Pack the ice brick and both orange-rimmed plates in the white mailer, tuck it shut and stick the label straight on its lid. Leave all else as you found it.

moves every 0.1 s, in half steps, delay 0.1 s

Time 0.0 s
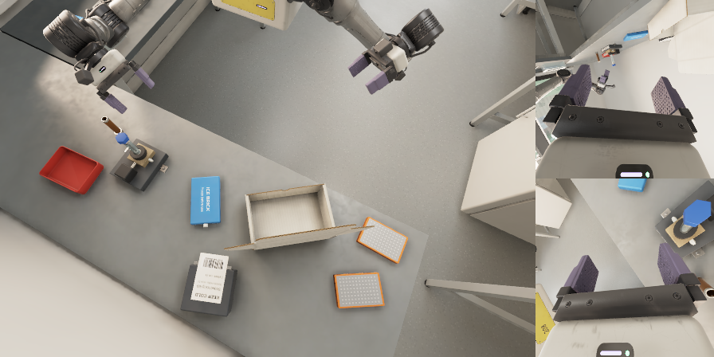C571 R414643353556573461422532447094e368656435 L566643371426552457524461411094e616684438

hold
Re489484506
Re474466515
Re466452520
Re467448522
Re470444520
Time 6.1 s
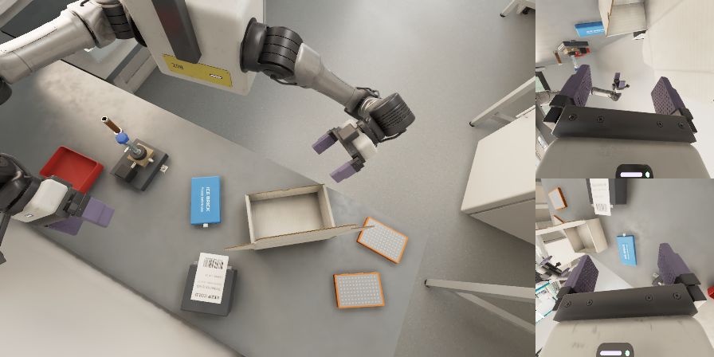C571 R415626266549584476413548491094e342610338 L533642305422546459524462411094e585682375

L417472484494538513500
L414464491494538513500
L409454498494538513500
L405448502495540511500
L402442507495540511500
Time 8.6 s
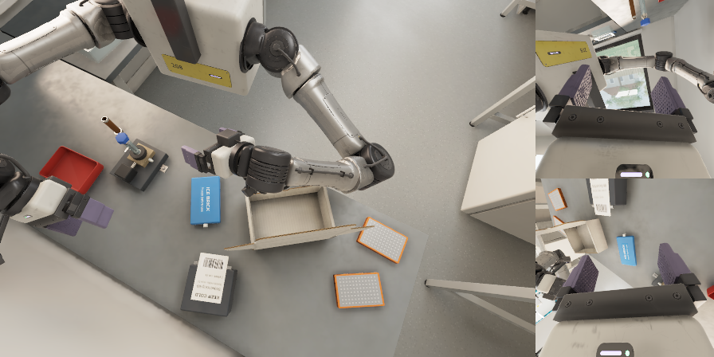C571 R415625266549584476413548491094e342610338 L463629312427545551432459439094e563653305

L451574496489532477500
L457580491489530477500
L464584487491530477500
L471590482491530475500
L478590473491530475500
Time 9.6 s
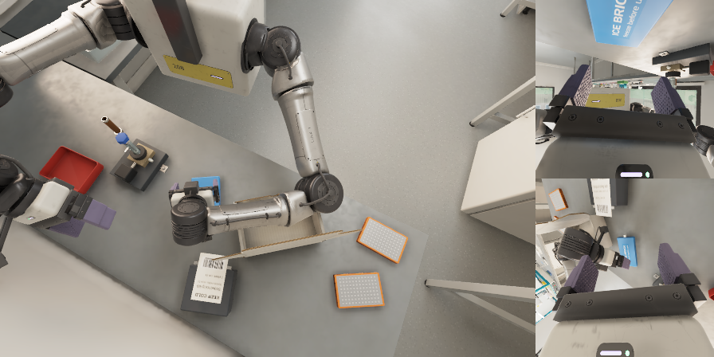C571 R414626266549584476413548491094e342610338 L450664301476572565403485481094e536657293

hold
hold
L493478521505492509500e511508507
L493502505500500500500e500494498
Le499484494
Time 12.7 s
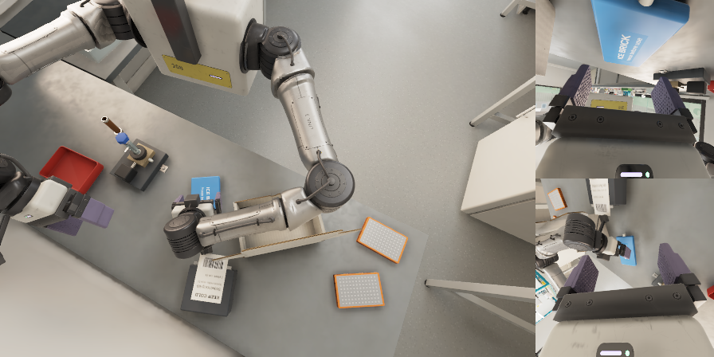C571 R415626266549584476413548491094e342610338 L454675291495577563400500492094e534630287

hold
L497524525
L496548547500498500500
L496554549
L498544534
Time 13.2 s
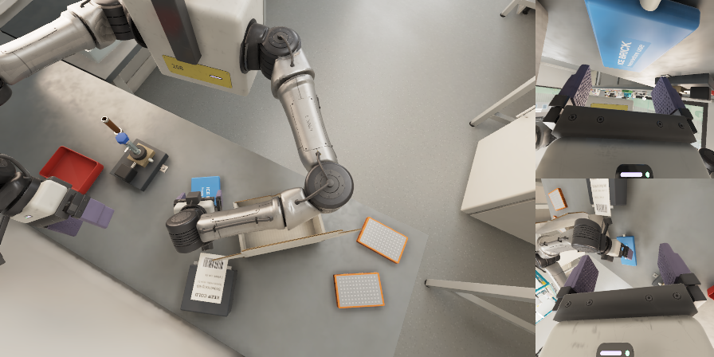C571 R415626266549584476413548491094e342610338 L454680296495578563400500491094e535633288

L498536518
L499530508
L499518504
hold
L500500500
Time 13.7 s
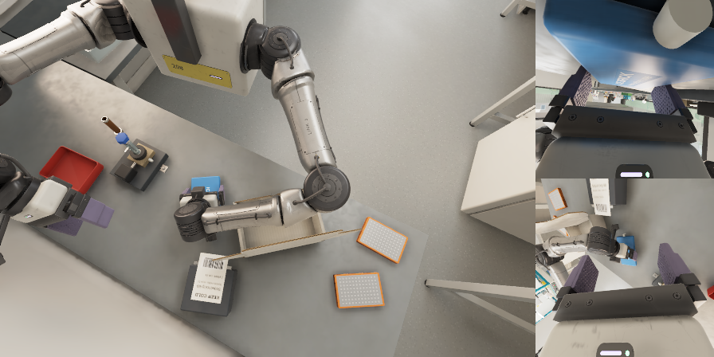C571 R415626267549584476413548491094e342610338 L454689301494578563400500491094e535638288

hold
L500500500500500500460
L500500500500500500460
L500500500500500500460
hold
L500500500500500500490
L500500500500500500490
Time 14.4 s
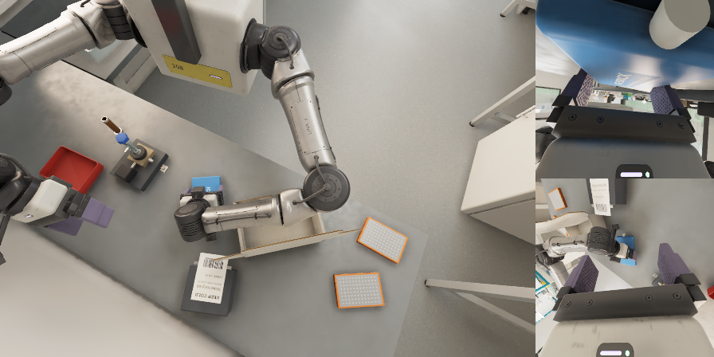C571 R415626267549584476413548491094e342610338 L454689301494578563400500491090e535638288

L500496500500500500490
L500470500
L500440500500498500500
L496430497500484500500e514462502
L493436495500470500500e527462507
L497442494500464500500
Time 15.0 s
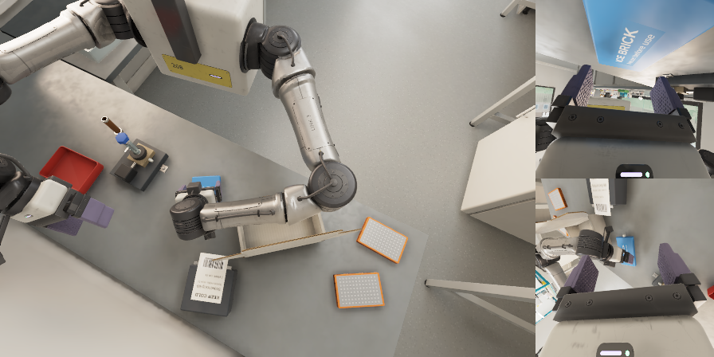C571 R415625266549584476413548491094e342610338 L453677301490578562401500484090e537633288

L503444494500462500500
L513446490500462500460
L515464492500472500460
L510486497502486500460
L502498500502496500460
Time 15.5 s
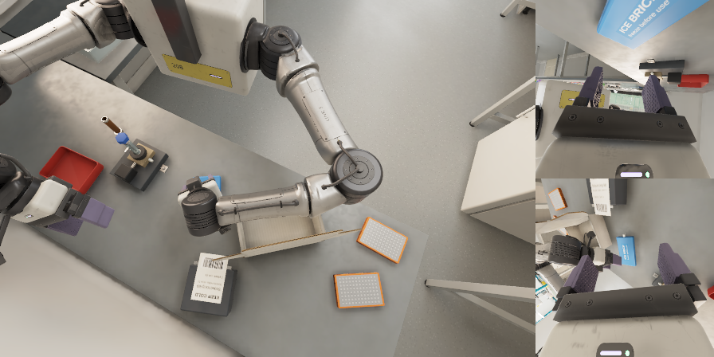C571 R415626266549584476413548491094e342610338 L455665299472578556411500455053e548626292

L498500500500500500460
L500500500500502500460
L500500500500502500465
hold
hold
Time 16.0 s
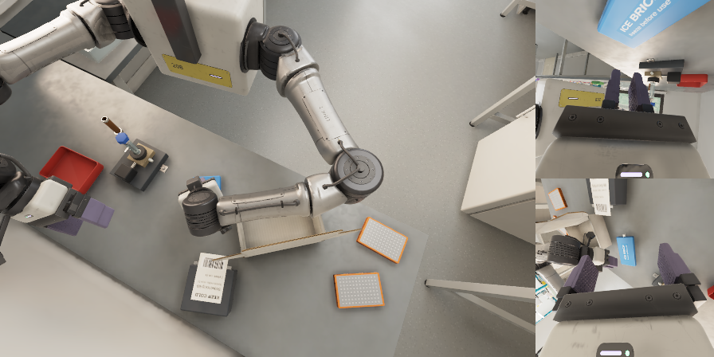C571 R415626267549584476413548491094e342610338 L455665299472578557411500455008e547626292

L500500500
L500502500500502500540
L501512492500514500540
L500524482500526500540
L497530478500534500540
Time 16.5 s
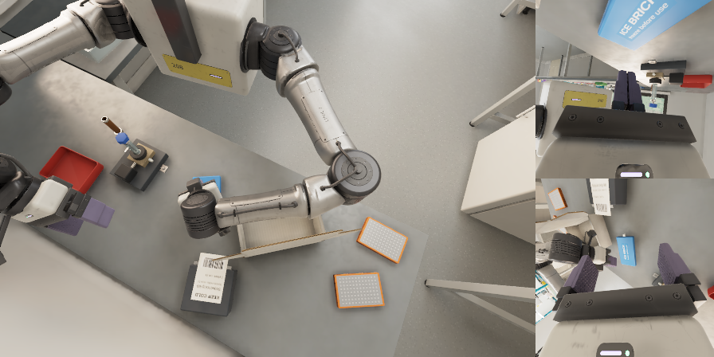C571 R415626267549584476413548491094e342610338 L455667297478578559407500464009e544627291

L497532478500536500540
L499534478500536502540
L499532478500534502540
L500520486500524500540
L499508494500510498540
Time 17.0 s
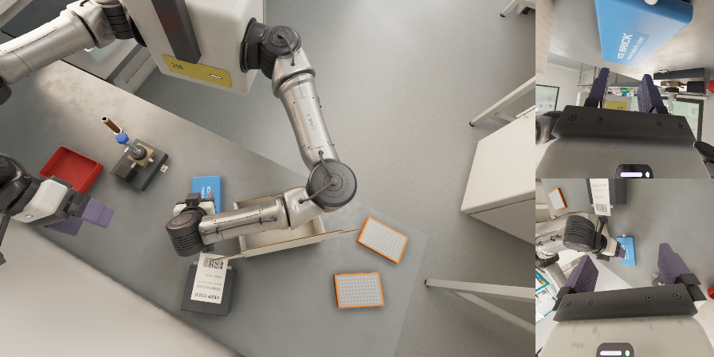C571 R415626267549584476413548491094e342610338 L455675292495577563400500493054e534632288

L500502498500502498540
L502500500
hold
hold
hold
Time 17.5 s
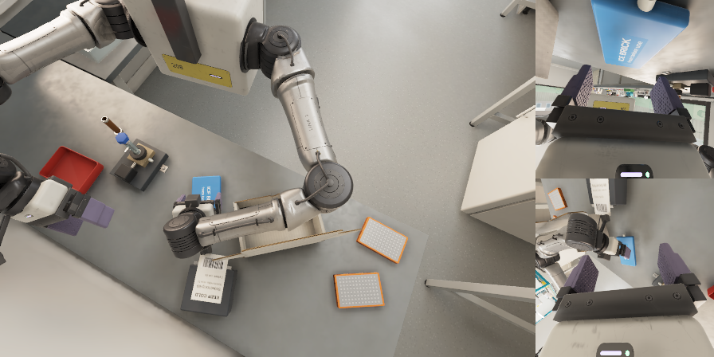C571 R415626267549584476413548491094e342610338 L455675292496577563400500494094e534632287

L499504504
L497524525
L498546547
L498552547e506520503
L498544534
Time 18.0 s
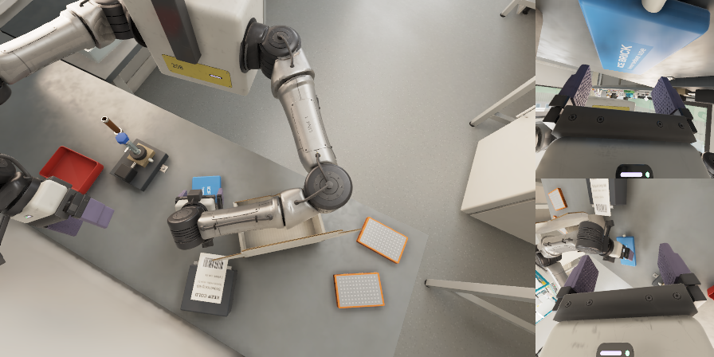C571 R415626267549584476413548491094e342610338 L454683299496577563400500494094e535635288

L498536518
L499530508
L499518504
hold
hold
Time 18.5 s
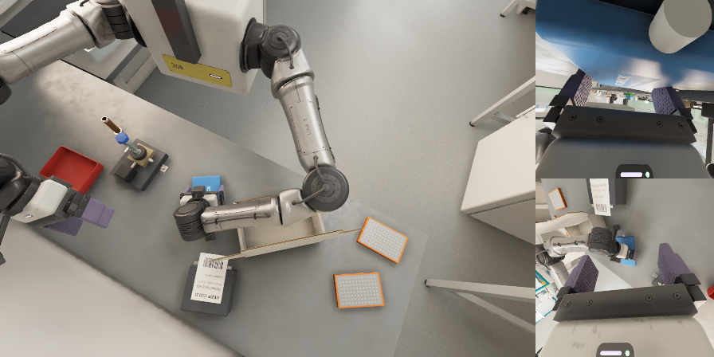C571 R415626267549584476413548491094e342610338 L454689302496577563400500494094e535638288

L500500500500500500460
L500500500500500500460
L500500500500500500460
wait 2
L500500500500500500460
L500496500500500500490
L500470500500500500490
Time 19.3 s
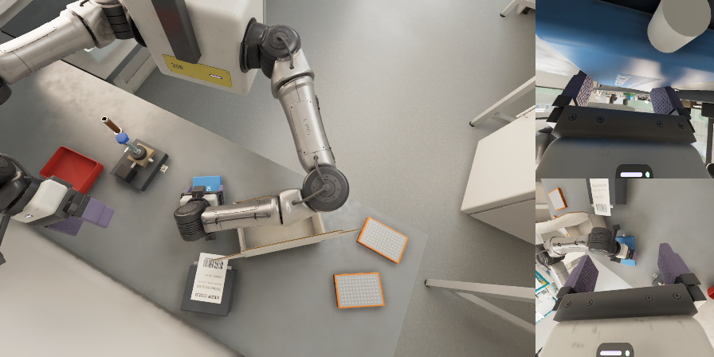C571 R415626267549584476413548491094e342610338 L454689302496577563400500494090e535638288

L500440500500496500490
L496430497500484500500
L493434495500470500500
L495440495500462500500
L503442492500462500500e540466513
